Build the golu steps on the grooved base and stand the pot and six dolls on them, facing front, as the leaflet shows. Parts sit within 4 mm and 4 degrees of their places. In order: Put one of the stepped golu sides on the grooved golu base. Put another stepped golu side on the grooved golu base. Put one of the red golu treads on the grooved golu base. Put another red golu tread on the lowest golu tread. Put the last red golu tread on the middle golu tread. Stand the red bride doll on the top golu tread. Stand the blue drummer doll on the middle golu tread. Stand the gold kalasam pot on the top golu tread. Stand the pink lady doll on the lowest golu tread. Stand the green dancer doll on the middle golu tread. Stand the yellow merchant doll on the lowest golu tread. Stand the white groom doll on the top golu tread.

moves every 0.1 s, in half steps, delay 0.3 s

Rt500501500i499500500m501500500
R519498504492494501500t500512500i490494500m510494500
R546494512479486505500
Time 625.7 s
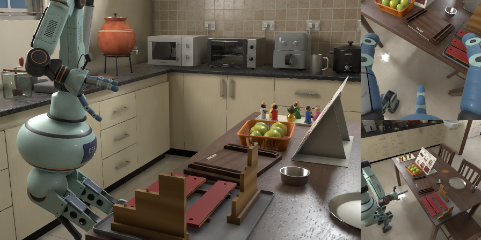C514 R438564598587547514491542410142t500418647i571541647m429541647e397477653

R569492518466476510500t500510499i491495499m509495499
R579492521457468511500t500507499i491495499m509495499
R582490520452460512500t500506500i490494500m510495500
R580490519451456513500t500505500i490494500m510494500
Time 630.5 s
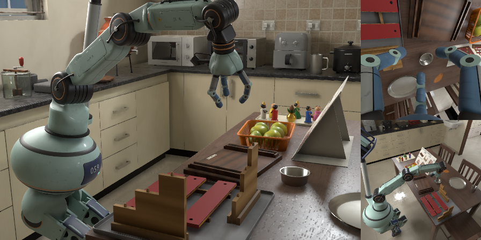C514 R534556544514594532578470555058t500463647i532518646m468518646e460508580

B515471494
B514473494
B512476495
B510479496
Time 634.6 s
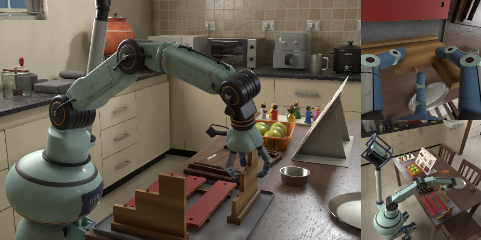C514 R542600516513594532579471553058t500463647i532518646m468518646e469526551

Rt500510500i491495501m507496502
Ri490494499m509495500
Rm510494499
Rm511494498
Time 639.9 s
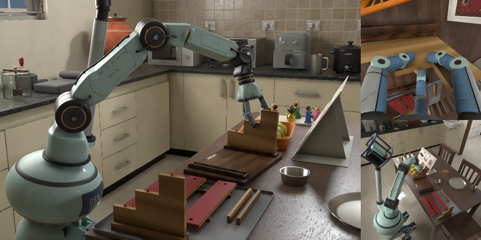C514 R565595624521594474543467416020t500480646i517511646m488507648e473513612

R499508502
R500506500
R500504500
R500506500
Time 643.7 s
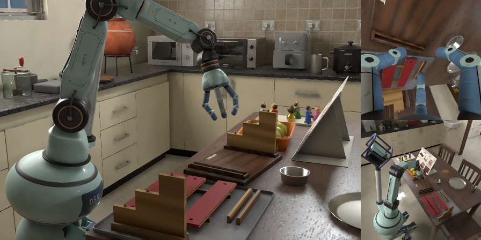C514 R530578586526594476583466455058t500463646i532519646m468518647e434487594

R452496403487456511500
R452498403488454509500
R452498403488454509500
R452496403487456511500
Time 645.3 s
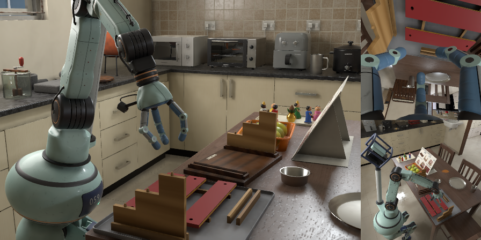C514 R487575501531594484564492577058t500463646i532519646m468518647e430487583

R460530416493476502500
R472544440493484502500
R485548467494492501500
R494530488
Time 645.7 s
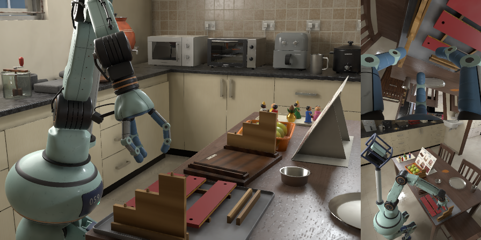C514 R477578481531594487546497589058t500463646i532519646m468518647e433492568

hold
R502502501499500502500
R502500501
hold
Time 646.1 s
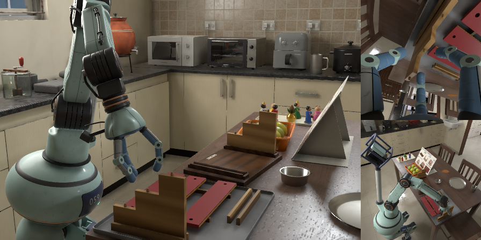C514 R475585477532594486543499590058t500463646i532519646m468518647e434494563

R502502501
R514518501
R524536501
R527548497502500501500
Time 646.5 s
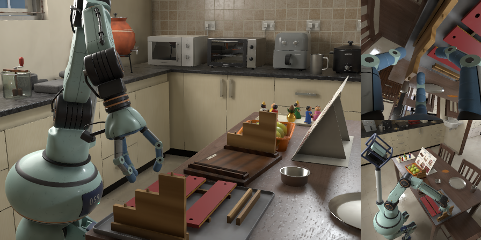C514 R476585477531594485543500590058t500463646i532519646m468518647e434494563

R522550494
R516544495
R511532495
R506518499
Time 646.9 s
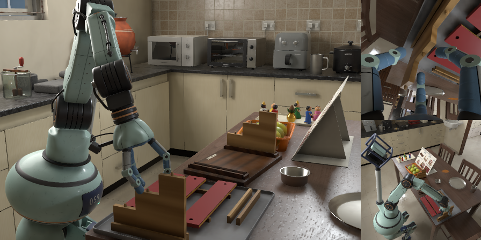C514 R481595476530594486543500590058t500463646i532519646m468518647e437498559

hold
R500500500
hold
Rt500509500i491495500m509495500
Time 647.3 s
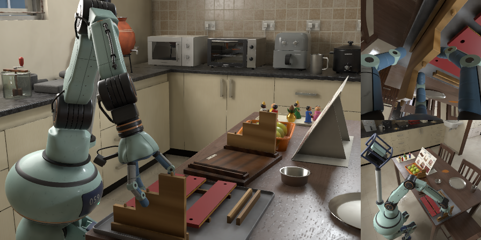C514 R482599476530594486543500590058t500463646i532519646m468518647e438499557

Rt500508504i492495501
Rt500508503i491495500m509495500
Rt500509503i494496500m506496500
Rt500513500
Rt500515498
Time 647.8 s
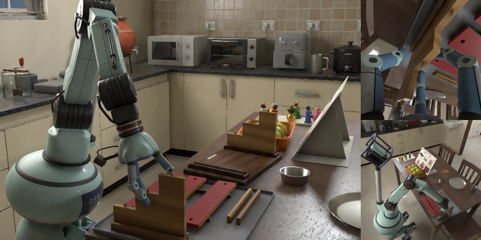C514 R482599476530594486543500590042t500470649i525515647m475514647e438499557

Rt500514497i499499500
hold
Rt500511496i499499500m501499500
Rt500513494i498498499m502498499
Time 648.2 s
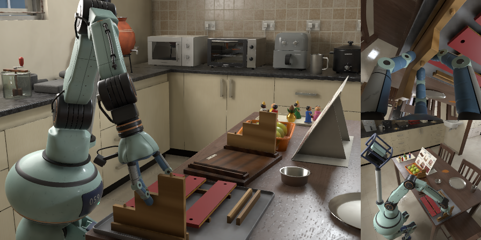C514 R482599476530594486543500590025t500485649i520512647m480512647e438499557

Rt500515492i498496499m502496499
Rt500516491i498493498m502493498
Rt500516490i497490497m502489497
R500494500t500516490i497488496m502486496
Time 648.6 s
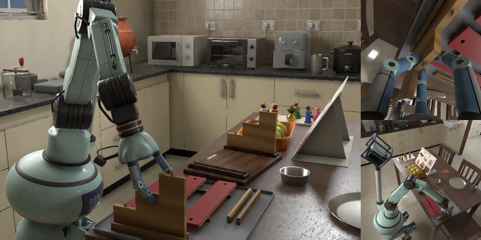C514 R482599476530594486543500590023t500491648i520514647m480515647e438499557

R500468503
R503444510
R516444539
R534460572500502500500
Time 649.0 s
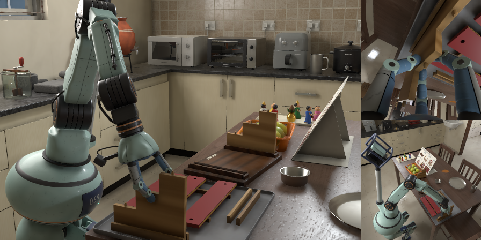C514 R482598476530594486543500590022t500491647i520514647m480514647e438499558

R544476589
R546490596501504498500
R546496593
R545496595503504500500
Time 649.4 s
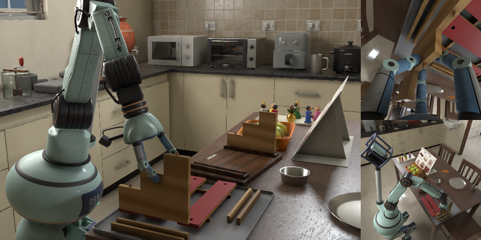C514 R487588486530594485544500590022t500491647i520513646m480513646e436493570

R545496595503504500500
R545496598501504498500
R546498596501504498500
R546498596503506500500
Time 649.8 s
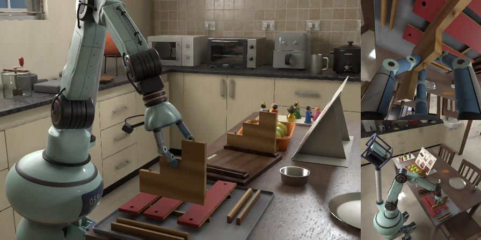C514 R497587507530594485546499589022t500491647i520513646m480513646e434489582

R545496595503506500500
R545496598501504498500
R545498598501504498500
R546496593503504500500
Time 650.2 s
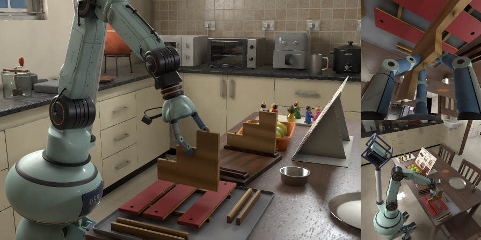C514 R507587528530594484550499587022t500491647i520513646m480513646e430487589

R546496596504504498500
R545498595502504497500
R543500594501504498500
R540502584
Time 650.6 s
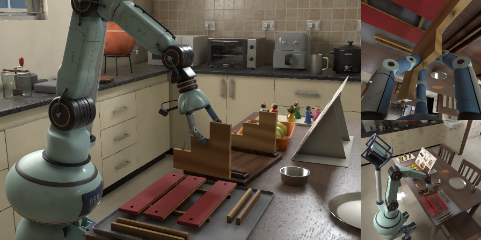C514 R518586549530594483553499585022t500491647i520513646m480513646e429486591

R529512561503502500500
R517522537
R509516519
hold
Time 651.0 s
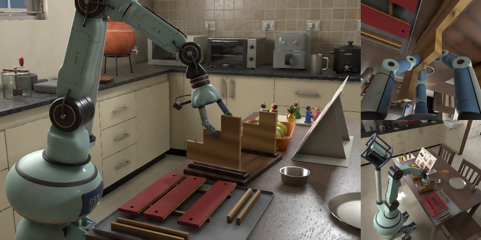C514 R527586568530594482555498583022t500491647i520513646m480513646e433487592

R500500500
hold
hold
hold
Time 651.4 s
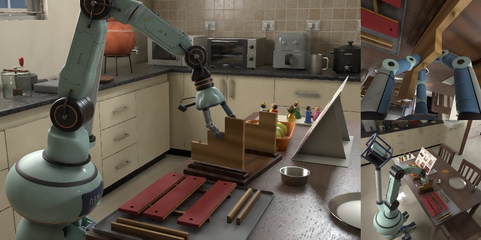C514 R528589572530594483556497583022t500491647i520513646m480513646e435488592

R501500498
R503504500500498503500
R504510498499496504500
R504510498500496503500
R504510498502498504500
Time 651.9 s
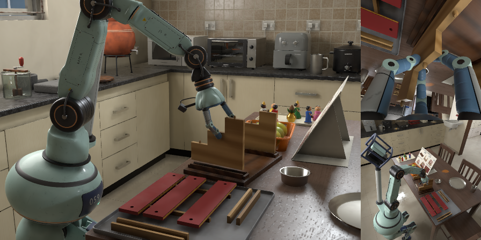C514 R529590572530594483555497583022t500491647i520513646m480513646e435488592

R504508498502500504500
R502508497
R501508498
R501506498
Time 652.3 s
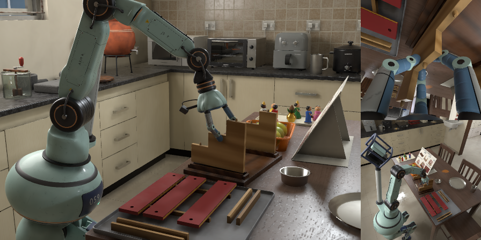C514 R529592571527595485554498584022t500491647i520513646m480513646e438489591

R504502498
R500502500498500496500
R496504502496500495500
R495506504496500495500
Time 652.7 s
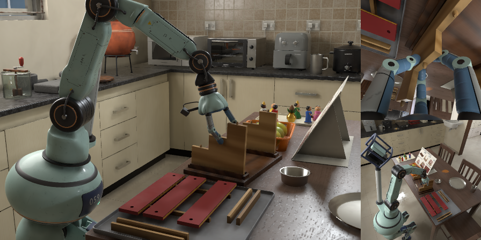C514 R530594571527595485554498584022t500491647i520513646m480513646e440490591

R495508504498500496500
R496506502
R499506502
R499506502
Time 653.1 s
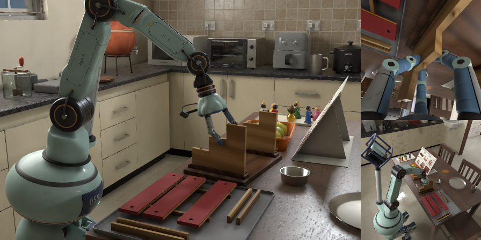C514 R529595571530594483554499584022t500491647i520513646m480513646e438489591

R499504502
R500504500t500502500i500497501m501498500
R500506500i500496501m501497500
R500500500t500504499i501493501m502495500
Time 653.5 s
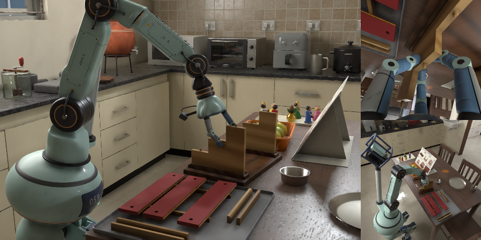C514 R529596571530594483554498584022t500491647i520513646m480513646e439489591

R500498500t500507497i501491500m502493500
Rt500511495i501490499m503492499
Rt500514493i500490498m503492498
hold
hold
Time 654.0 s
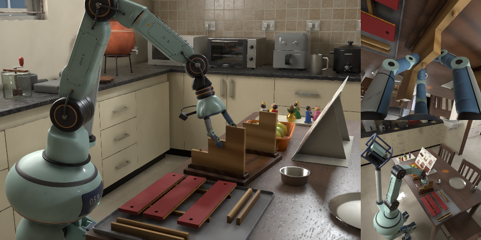C514 R529596572530594483554498584022t500489648i520512648m480512648e439489591

Rt500491498i509505500m491505500
Rt500492498i508505499m492504499
Rt500492498m492504499
R500500500t500490498i508505499m492505499
Rt500486500i504502500m495503500
Rt500484501m498502500
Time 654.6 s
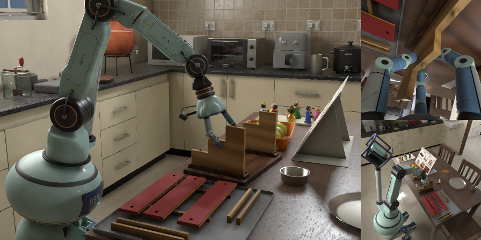C514 R529596572530594483554498584038t500481646i527516647m473515647e439489591

Rt500490501
Rt500496501
hold
hold
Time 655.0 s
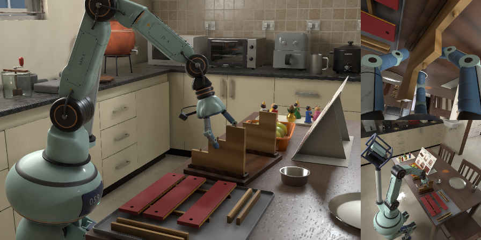C514 R529596572530594483554498584055t500465646i531518647m469518647e439489591

R491474506t500488500i510506500m489506500
R478450509500502500500t500483500i515508500m485508500
R458446514503508500500
R439456512507516500500
R426478493513528502500
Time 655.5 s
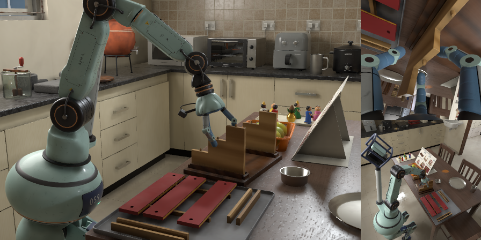C514 R527591573530594482554498584074t500454647i539522647m461523647e434487592

R423500470516542505500
R428512450521552505500
R436518438522558507500
R443520433520560507500
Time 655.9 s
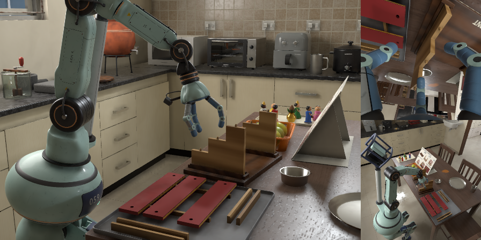C514 R512585571526595485570492571089t500447647i546526647m455526647e420484594

R447522434518562509500
R452526437516560509500
R454530434516562509500
R457538431515562511500
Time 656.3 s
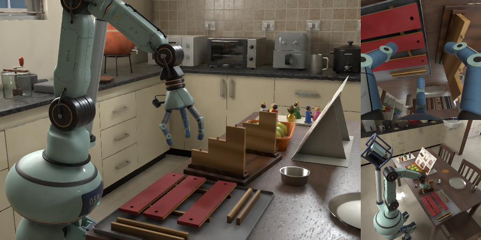C514 R498590558516598491594487531089t500447647i546526647m455526647e420484595

R459542430512558511500
R463548433507552510500
R465550437506546509500
R474550451504534508500
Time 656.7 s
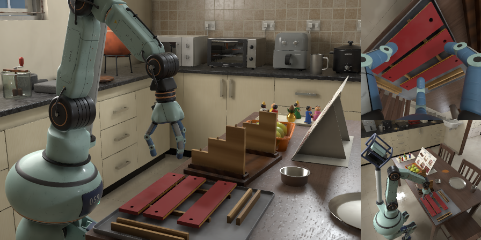C514 R488598543506600498599493484089t500447647i546526647m455526647e429486590

R482544467501520506500
R492524484499508502500
R496506495
hold
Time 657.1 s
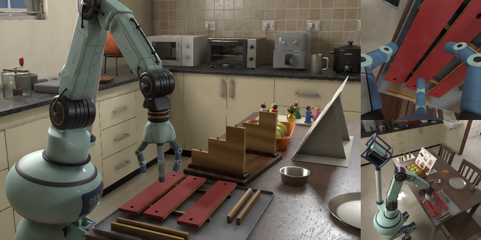C514 R482608532500600501591500459089t500447647i546526647m455526647e437490581

hold
R496516505499500502500
R492532507
R495532504
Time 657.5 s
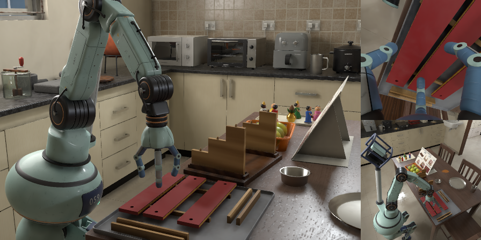C514 R482609532501600500591500458089t500447647i546526647m455526647e437490581

R499524502
R500514500500502500500
hold
hold
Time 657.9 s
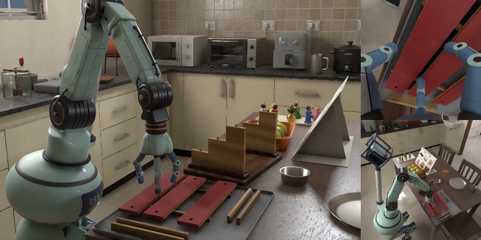C514 R481615533500600500591500458089t500447647i546526647m455526647e440492579

hold
R500502500
R498508499
R498512499500498500500
R498510499
R497506500
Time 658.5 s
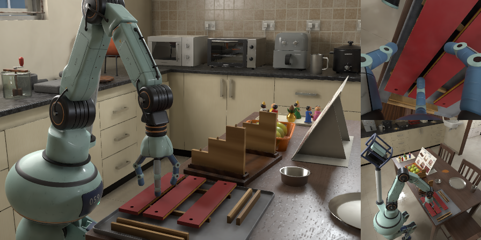C514 R481616533500600500590500457089t500447647i546526647m455526647e440492578

R493504502
R492502504
R492500504
R492498504
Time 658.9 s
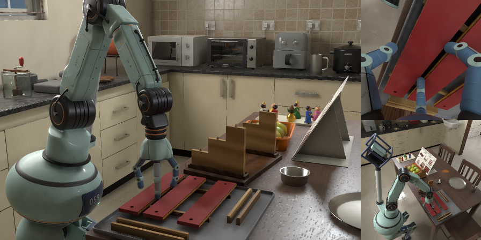C514 R480618533500600500591500458090t500447647i546526647m455526647e441492577

R492500504
hold
hold
R501494498
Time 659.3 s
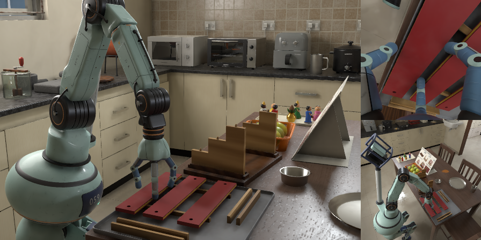C514 R478618533500600500591500458090t500447647i546526647m455526647e440492578

R501490498
R503488500
R506490499
R505490496
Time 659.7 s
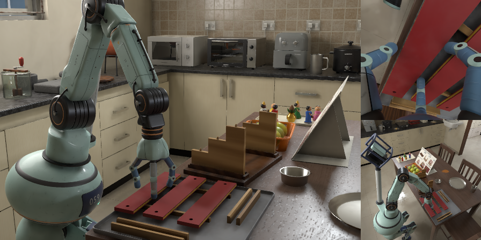C514 R478617533500600500591500458090t500447647i546526647m454526647e439491579

R504494498
hold
R500500500
hold
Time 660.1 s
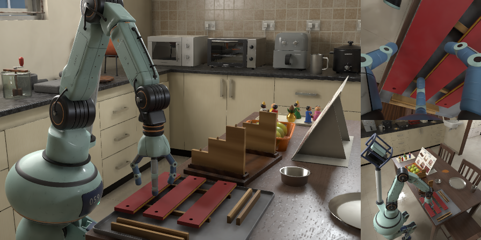C514 R479615533500600500591500458090t500447647i546526647m454526647e439491579

hold
R499514502501500498500
R497530500
R497526500
hold
